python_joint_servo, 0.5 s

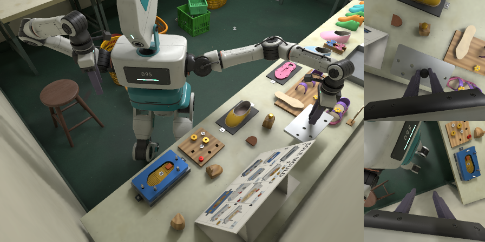R joints 150 36 -99 99 -37 108 -42, 300 -149 309, 0 0 -100, 94 35 0, 57. L joints 29 108 -22 62 100 -104 44, 251 721 136, 0 1 -100, -98 20 0, 27. Torso joints 209. Base. Camera 971 274 954, -62 -10 -77, -11 99 -4
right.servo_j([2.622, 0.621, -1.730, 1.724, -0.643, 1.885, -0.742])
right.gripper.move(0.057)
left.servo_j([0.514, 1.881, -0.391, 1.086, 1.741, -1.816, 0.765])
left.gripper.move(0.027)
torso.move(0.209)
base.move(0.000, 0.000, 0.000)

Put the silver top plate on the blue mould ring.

right.servo_j([2.622, 0.624, -1.730, 1.728, -0.644, 1.884, -0.742])
left.servo_j([0.855, 2.153, -0.752, 1.663, 1.959, -1.718, 1.124])
left.gripper.move(0.000)
